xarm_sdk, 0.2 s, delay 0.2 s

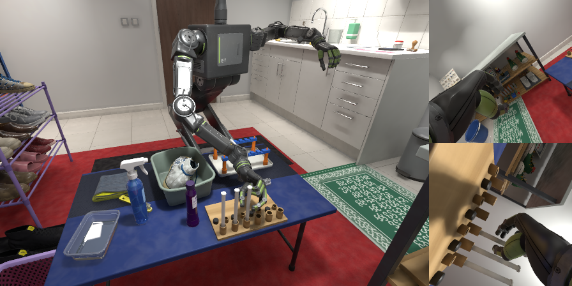R 611 -351 101, 45 -85 -26, 88 47 0, 23, tips 15 28 125, 24 66 126, 6 66 125, -10 40 66, -21 39 59. L 394 411 446, 36 -14 -92, -85 35 -39, 30, tips 15 -24 124, 21 -69 126, 4 -70 125, -13 -71 121, -27 -72 110. Base. Camera 980 -777 631, -70 54 -47, 61 79 0
right.set_servo_cartesian([610.9, -351.1, 100.6, -179.5, 75.1, 118.5])
right.set_gripper_position(206)
right.move_thumb(14.6, 27.7, 124.6)
right.move_index(23.5, 65.8, 125.6)
right.move_middle(6.2, 66.1, 125.0)
right.move_ring(-9.8, 40.5, 65.7)
right.move_little(-21.3, 39.4, 59.5)
left.set_servo_cartesian([393.7, 411.3, 446.2, -157.2, 0.5, -111.9])
left.set_gripper_position(269)
left.move_thumb(15.3, -24.4, 124.2)
left.move_index(21.0, -69.5, 125.6)
left.move_middle(4.0, -70.1, 125.5)
left.move_ring(-12.6, -70.7, 121.3)
left.move_little(-27.3, -72.3, 109.5)
base.move(0.0, 0.0, 0.0)

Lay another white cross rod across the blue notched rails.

right.set_servo_cartesian([612.7, -353.7, 99.3, -179.5, 75.1, 118.5])
right.set_gripper_position(182)
right.move_thumb(14.7, 30.8, 124.6)
right.move_index(23.5, 62.8, 125.6)
right.move_middle(6.2, 64.1, 125.0)
right.move_ring(-9.8, 40.5, 65.3)
right.move_little(-20.7, 39.4, 59.0)
left.set_servo_cartesian([393.9, 411.5, 446.0, -157.2, 0.5, -112.0])
left.set_gripper_position(271)
left.move_thumb(15.4, -24.2, 124.3)
left.move_index(21.0, -69.7, 125.6)
left.move_middle(4.0, -70.2, 125.5)
left.move_little(-27.4, -72.4, 109.5)
base.move(0.1, 0.1, 0.0)
